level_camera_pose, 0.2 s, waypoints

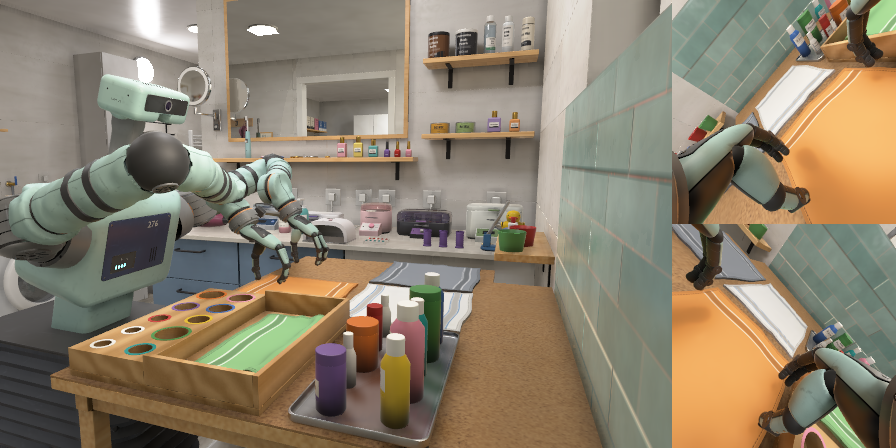R -142 243 959, 0 100 -1, 92 -1 -39, 46, tips 13 10 104, 18 68 105, 4 68 105. L -72 243 1122, 0 100 0, -92 0 39, 46, tips 13 -10 104, 18 -68 105, 4 -69 105. Base. Camera 307, 0 14 99, 100 0 0
R464561490500600499592499461046t500500500i500500500m500500500 L482561531500600500408500539046t500500500i500500500m500500500 B500500500

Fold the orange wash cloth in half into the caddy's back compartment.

R465561490500600500592499461045
